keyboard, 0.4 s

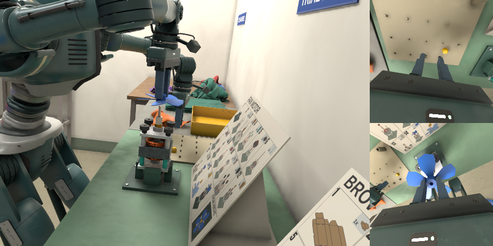R -45 164 860, 1 100 1, -33 1 -94, 25. L 11 319 1136, -1 100 0, -15 -1 -99, 32. Base. Camera 421, 3 27 96, 99 -11 0

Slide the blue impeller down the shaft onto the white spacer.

R> f14 x24
